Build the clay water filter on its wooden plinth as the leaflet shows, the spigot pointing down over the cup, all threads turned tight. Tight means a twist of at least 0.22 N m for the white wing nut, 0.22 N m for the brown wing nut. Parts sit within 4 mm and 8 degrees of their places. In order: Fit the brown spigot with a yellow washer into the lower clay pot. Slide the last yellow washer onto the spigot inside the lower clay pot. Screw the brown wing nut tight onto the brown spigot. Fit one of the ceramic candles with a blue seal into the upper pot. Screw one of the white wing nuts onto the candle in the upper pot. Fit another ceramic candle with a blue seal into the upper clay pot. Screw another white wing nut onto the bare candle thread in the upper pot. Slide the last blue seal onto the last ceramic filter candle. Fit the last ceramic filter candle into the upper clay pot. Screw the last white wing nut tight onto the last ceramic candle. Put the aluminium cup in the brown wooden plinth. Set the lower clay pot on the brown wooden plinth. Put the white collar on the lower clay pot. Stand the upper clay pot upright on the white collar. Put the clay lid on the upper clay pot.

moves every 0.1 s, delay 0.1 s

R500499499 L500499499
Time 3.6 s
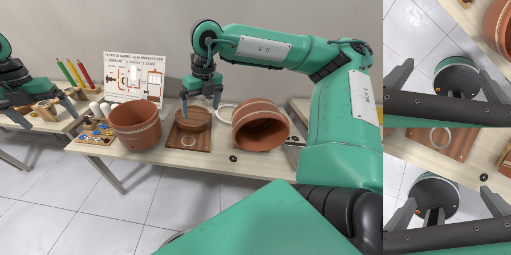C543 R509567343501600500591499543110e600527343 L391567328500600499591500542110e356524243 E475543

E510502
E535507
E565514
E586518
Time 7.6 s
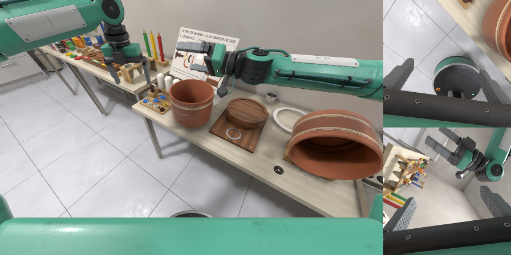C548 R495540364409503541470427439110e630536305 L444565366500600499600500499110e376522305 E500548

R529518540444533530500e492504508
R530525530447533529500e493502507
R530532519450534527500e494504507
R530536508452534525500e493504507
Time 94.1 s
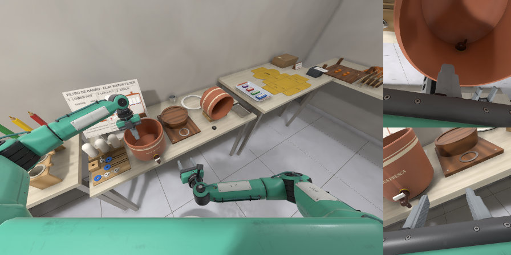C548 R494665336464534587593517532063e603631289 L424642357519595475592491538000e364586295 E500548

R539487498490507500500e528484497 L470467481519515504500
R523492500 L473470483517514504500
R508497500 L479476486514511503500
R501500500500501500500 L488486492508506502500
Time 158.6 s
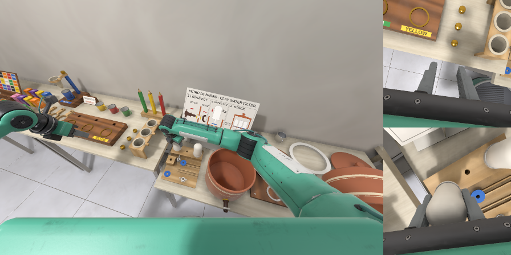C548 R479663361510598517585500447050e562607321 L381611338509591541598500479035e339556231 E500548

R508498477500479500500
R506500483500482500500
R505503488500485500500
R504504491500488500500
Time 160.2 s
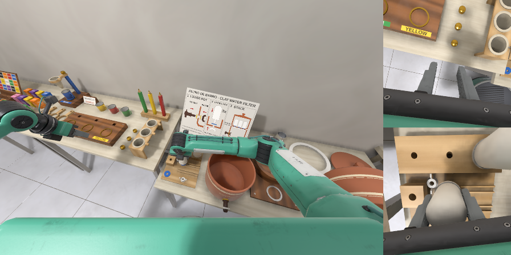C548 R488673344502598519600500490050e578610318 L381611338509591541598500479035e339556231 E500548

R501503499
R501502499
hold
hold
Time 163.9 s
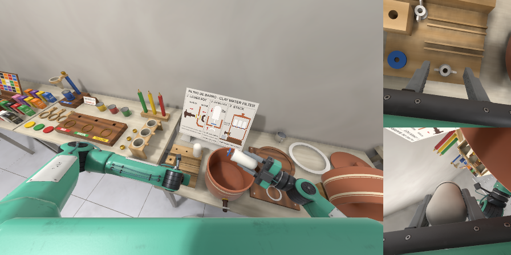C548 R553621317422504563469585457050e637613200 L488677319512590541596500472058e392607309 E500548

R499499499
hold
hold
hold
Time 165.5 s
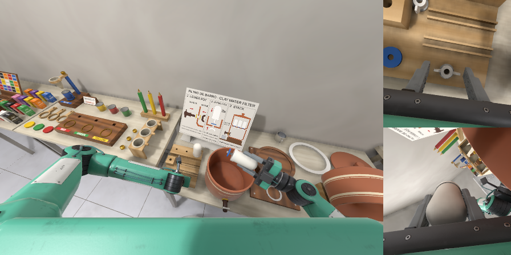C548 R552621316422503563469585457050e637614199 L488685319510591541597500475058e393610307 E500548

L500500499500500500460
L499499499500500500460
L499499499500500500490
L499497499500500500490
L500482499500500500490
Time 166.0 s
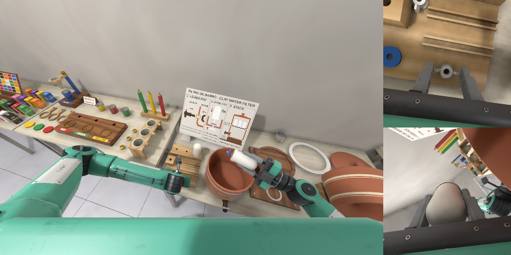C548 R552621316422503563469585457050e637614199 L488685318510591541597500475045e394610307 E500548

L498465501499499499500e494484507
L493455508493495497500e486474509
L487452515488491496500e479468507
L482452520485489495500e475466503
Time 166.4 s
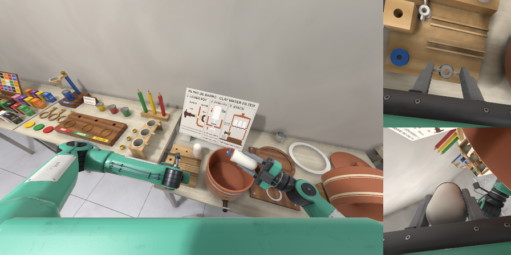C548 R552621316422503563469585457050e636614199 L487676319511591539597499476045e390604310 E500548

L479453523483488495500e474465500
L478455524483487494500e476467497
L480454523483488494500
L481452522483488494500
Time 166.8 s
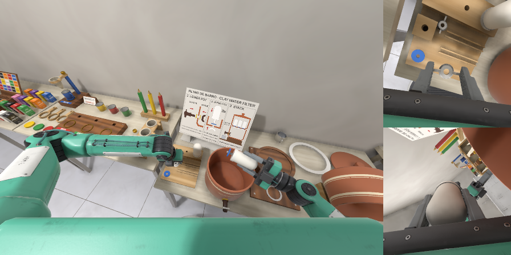C548 R552621316422503563469585457050e637614199 L478653329513598517599487497045e380590310 E500548

L481451522483488494500
L482452521484488495500
L482451521484488495500
L483451521484489495500e493480500
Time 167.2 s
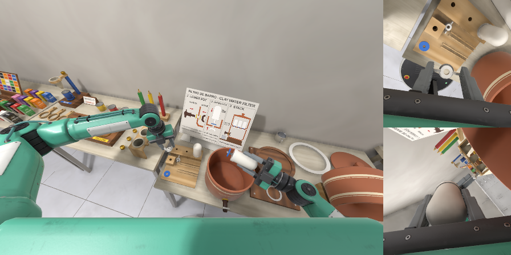C548 R552621316422503563469585457050e637614199 L471636338520598498597481515045e373579308 E500548

L484453519484489495500e498481503
L486459516487490495500e499486502
L488467513490493496500e500490502
L493482507494496498500
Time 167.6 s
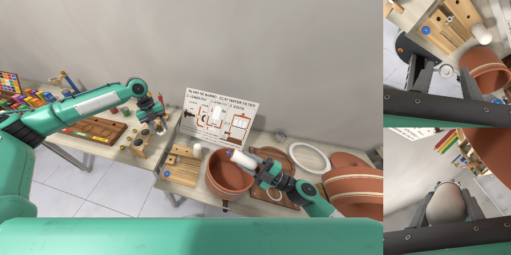C548 R552621316422503563469585457050e637614199 L465615347528594479591480536045e371572308 E500548

L498494501
L500499499
hold
hold
B502498496
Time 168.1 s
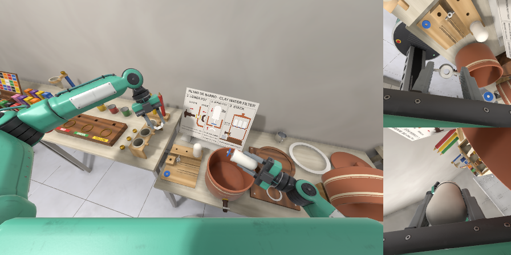C548 R552621316422503563469585457050e637614199 L462609350532591474589481542045e371570308 E500548

B504496489
B508492481
B511489473
B514485466
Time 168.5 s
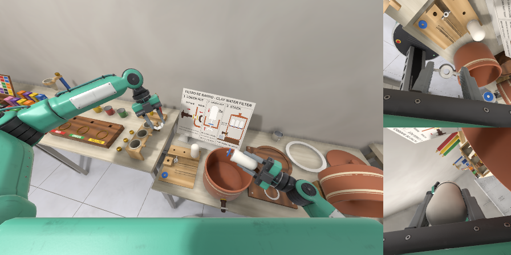C548 R552621316422503563469585457050e638614199 L462609350532591474589480542045e372570309 E500548

B516483458
B519479451
B521477445
B523474439
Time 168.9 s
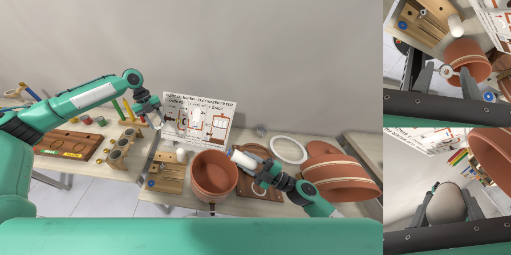C548 R552621316422503563469585457050e638614197 L462609350532591474589480542045e375570312 E500548

B525472434
B527470430
B529468425
B529466422
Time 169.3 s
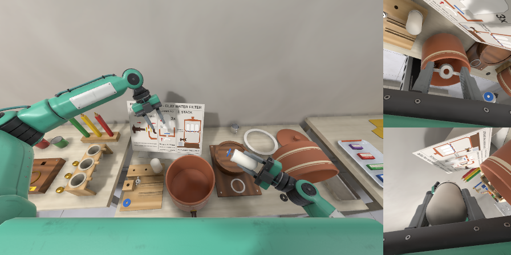C548 R552621316422503563469585457050e637614199 L462609350532591474589480542045e372570309 E500548

B530465419
B531464417
B532464415
B531464417
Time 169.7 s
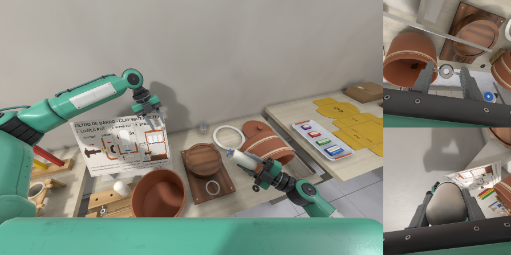C548 R552621316422503563469585457050e637614199 L462609350532591474589480542045e372570308 E500548

B531464417
B531464418
B530465420
B529467423
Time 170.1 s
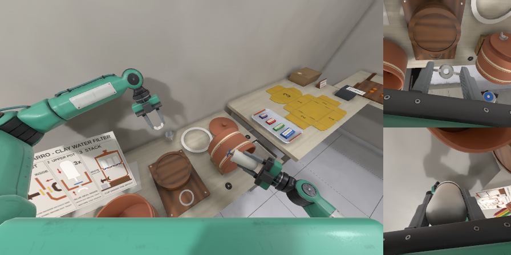C548 R552621316422503563469585457050e637614198 L462609350532591474589481542045e371570308 E500548

B528469426
B526470429
B524472435
B523474440
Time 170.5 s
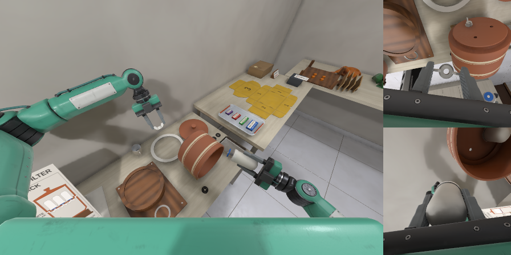C548 R552621316422503563469585457050e637614198 L462609350532591474589481542045e371570308 E500548

B521478447
B518481453
B515484460
B513486468
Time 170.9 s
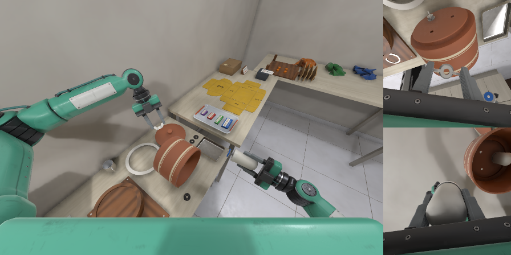C548 R552621316422503563469585457050e636614198 L462609350532591474589481542045e371570308 E500548

B510489475
B507493483
B504497491
hold
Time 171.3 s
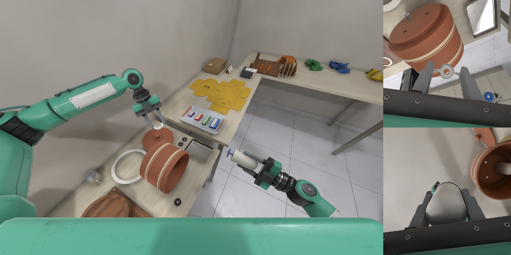C548 R552621316422503563469585457050e636614198 L462609350532591474589481542045e371570308 E500548

hold
hold
hold
hold
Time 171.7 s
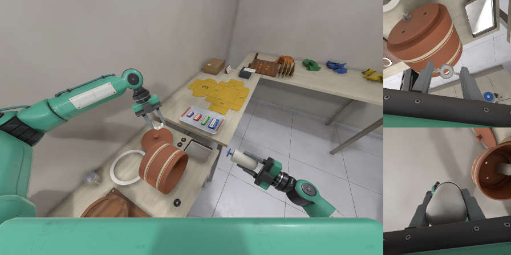C548 R552621316422503563469585457050e637614199 L462609350532591474589480542045e372570309 E500548

R484506508496494503500 L495506499495498500500
R467513516493489505500 L489512498490495499500
R457518524492493505500 L485516499487493499500
R455519525493500503500 L483516498486492499500
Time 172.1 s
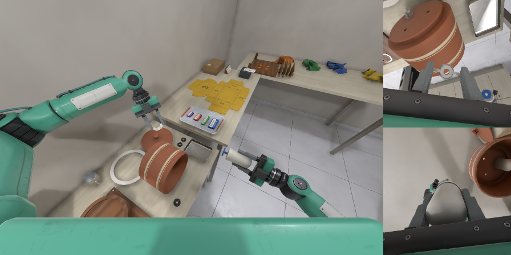C548 R545624320417503556469581451050e638617210 L460611350533589469587483546045e371572308 E500548

R462516519496507500500 L483513497486491499500
R471511513498510498500 L483512497486491499500
R478507509500512498500e517479561 L484513499486490499500
R483508509501514497500e506488552 L484517501486490499500
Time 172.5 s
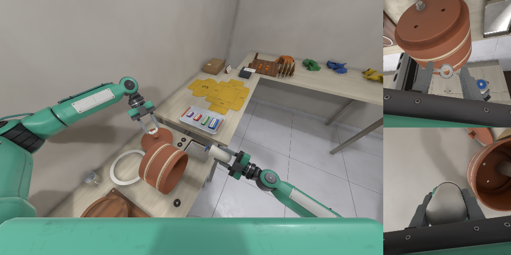C548 R531631328420505560465577447050e641619233 L454617349539582457581492558045e369576305 E500548

R482511509501518495500e489508540 L484520503485490499500
R478512508502523493500e471529528 L484522503485491500500
R477513503504525492500e456545512 L486524503485491500500
R477514497506524491500e447551498 L488527502485490500500
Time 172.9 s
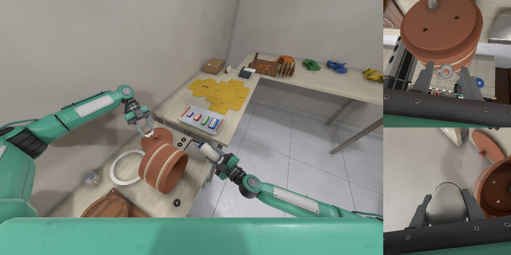C548 R521636333441509580457581460050e637622250 L447626351548569445571507570045e369581303 E500548

R478516482508511492500 L491529501486489500500
R479519467509495493500 L493530500487489501500
R480523464506483497500 L497531497487488502500
R479524470501476502500 L501532495488487502500
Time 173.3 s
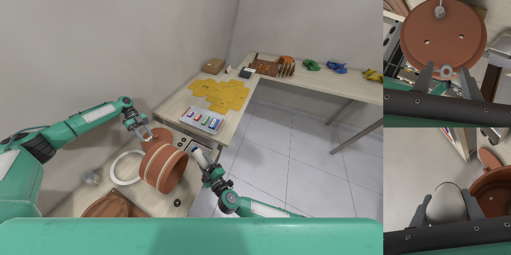C548 R513642328458506591461589476050e624636246 L443637352556557440560522577045e372588303 E500548

R471529485496476504500 L501533496487488502500e508516499
R462532500492479504500 L499532497487490502500e511515502
R459526512492485502500 L496528499487493501500
R463518518494490500500e475510534 L494523500488495501500
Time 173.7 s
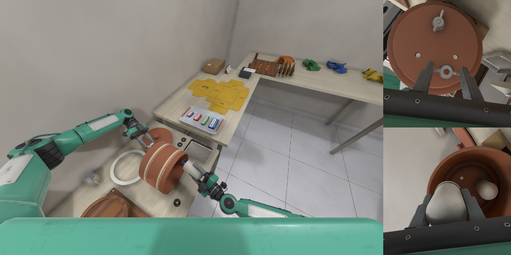C548 R499655320430505571468587462050e623636250 L442652351566546440545541580045e375595303 E500548

R471509517497494499500 L495516501490498501500
R481504513499497498500 L496510502493499500500
R490501508 L498505501496500500500
R496500502500499500500
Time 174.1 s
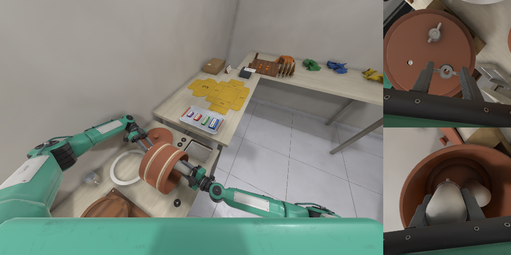C548 R486661326423510563474585454050e614639261 L440661352568537437541553575045e382600305 E500548

L500499499
R501498499
R500498500
R490499508500501500500 L501499499
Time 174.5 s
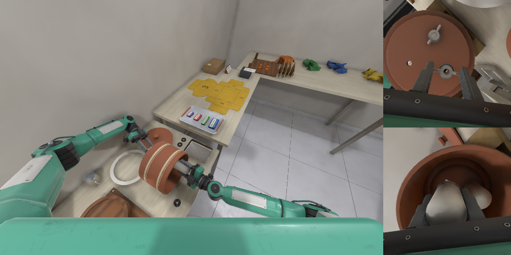C548 R485661327423510563474585454050e613639262 L439661352568536436541554574045e383601305 E500548

R478499516500503499500
R472499520
R473499520500501501500
R479498515
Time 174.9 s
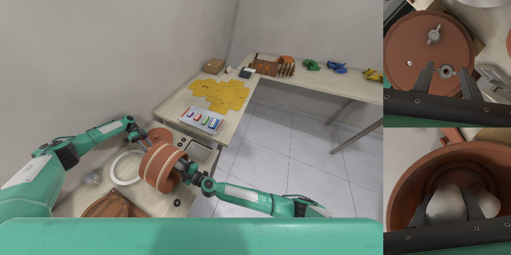C548 R479661332424511564474585455050e606641269 L439661352568536436541554574045e383601305 E500548

R485498509
R490498505
R494499503
R496499502
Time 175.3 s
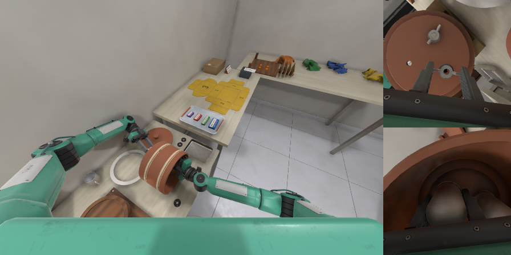C548 R470661339424510565473585455050e598642273 L439661352568536436541554574045e383601305 E500548

R497499502
hold
hold
R501498499
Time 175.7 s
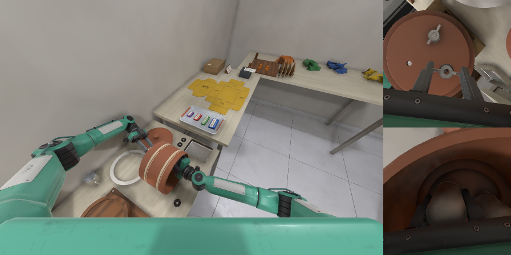C548 R468662340424510565473585455050e597642274 L439661352568536436541554574045e383601305 E500548

hold
hold
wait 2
R503498500
hold
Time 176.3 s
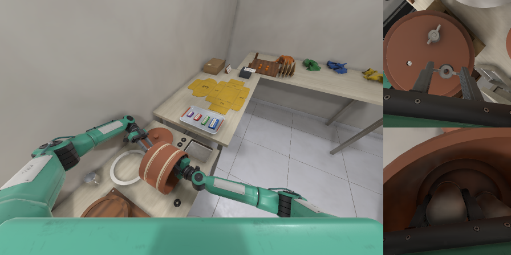C548 R468662340424511565473585455050e597642274 L439661352568536436541554574045e383601305 E500548

hold
hold
R497498502
R493498504
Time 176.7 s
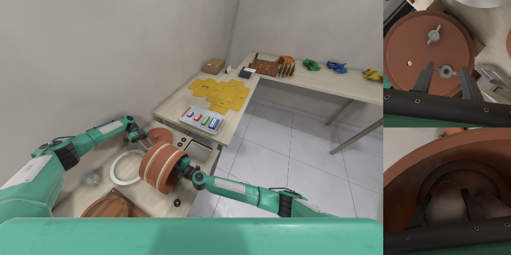C548 R468662340424511564473585454050e597642274 L439661352568536436541554574045e383601305 E500548

R492498505
R492497505
hold
hold
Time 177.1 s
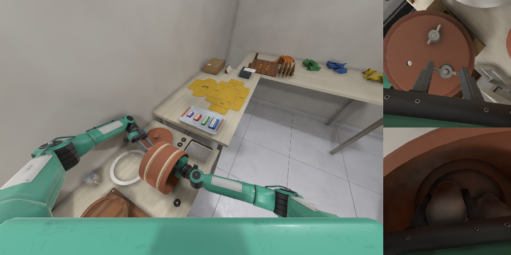C548 R465662341424511564474585454050e594642277 L439661352568536436541554574045e383601305 E500548

hold
L510498496499501500500
L518498493
L521498491500501500500
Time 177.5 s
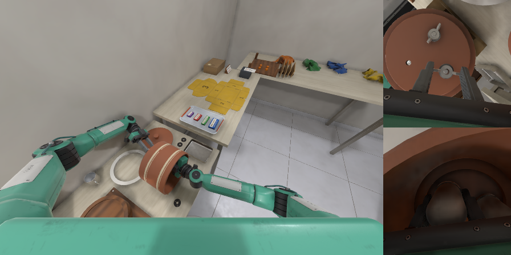C548 R465661342424511564474585454050e594642277 L442661351568535435541554573045e383601305 E500548

L517498491500501500500
R500498500 L512499493
L508499495
L507499496
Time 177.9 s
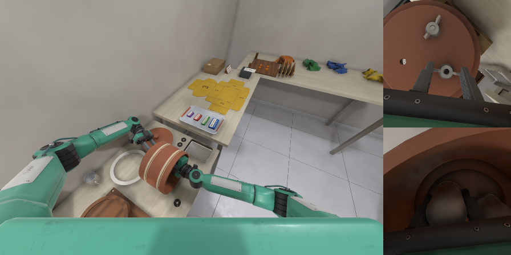C548 R465662342424511564474585454050e594642277 L447661349567535435542555572045e383602305 E500548

L508499495
hold
L507499496
hold
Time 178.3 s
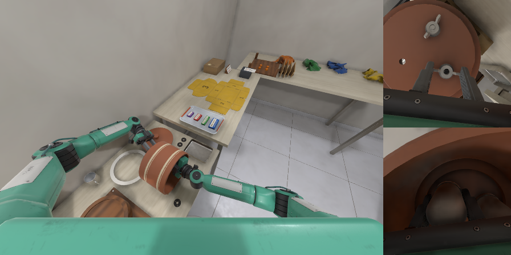C548 R466662341424511564473585455050e594643276 L448661348567536435542555573045e383602304 E500548

hold
L505500497
L504501498499500500500
L504500498494500503500
L504499499491500506500
L505498499498500502500
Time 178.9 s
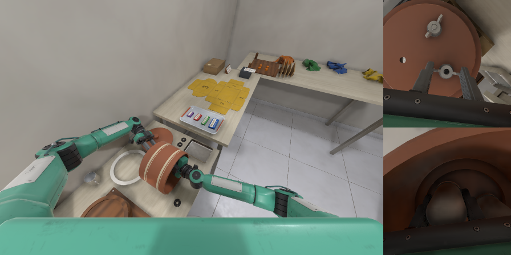C548 R465662342424511565473585454050e594642277 L448661348566533432540560569045e384602305 E500548

L505498499506500497500e496496498
L501498498502499499500
L499498498495499504500
L499498497499499501500
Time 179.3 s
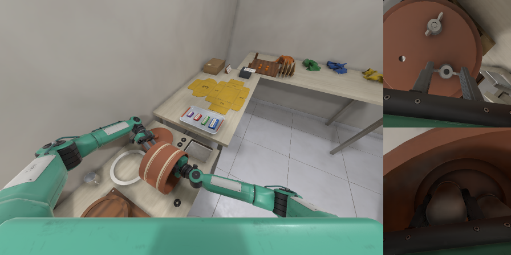C548 R465662342424511564473585454050e594642277 L449661348566534432541560569045e384602306 E500548

L499499497506499497500
L499500497501500500500
L500501497494500504500
L502501498499500501500
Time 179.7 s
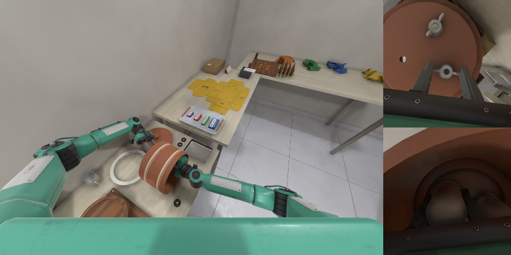C548 R465662342423511563474585454050e594642277 L449661348566533433540560569045e384602305 E500548

L503501499507500497500
L504500498507500497500
L504499497
hold
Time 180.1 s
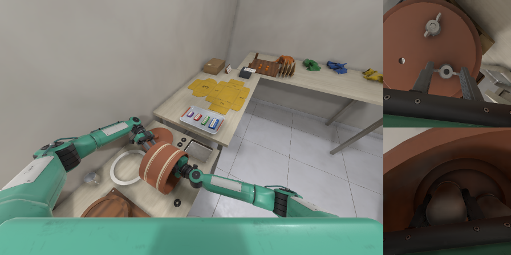C548 R465662342424511564474585454050e594642277 L449661348567535434542556572045e383602305 E500548

L504500497501499500500
L504500497
hold
L504500497502500500500
